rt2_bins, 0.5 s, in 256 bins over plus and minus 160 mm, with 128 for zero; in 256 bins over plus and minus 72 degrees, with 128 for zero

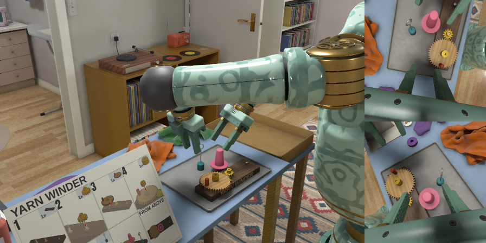R 490 16 122, 21 58 -79, 94 -34 0, 67. L 494 151 157, -2 -26 -97, -100 6 0, 34. Camera -172 878 712, 63 -65 -43, -72 -69 -1

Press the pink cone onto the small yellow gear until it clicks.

0 128 128 113 128 128 128 142 128 128 128 128 128 128 177
